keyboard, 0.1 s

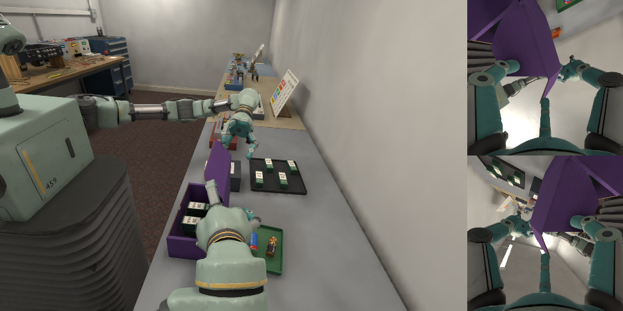R 0 355 345, -7 42 91, -99 -12 -2, 92, tips 0 -54 147, 46 27 146, -47 27 147. L 21 355 597, -22 41 -88, 97 12 -19, 92, tips 0 54 147, 47 -27 146, -46 -27 147. Base. Camera 576, 4 53 85, 100 -7 0

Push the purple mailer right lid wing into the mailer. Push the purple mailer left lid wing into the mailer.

R> a3 f1 w5 k1 e1 j1 L> a4 f1 s4 i1 q1 j1
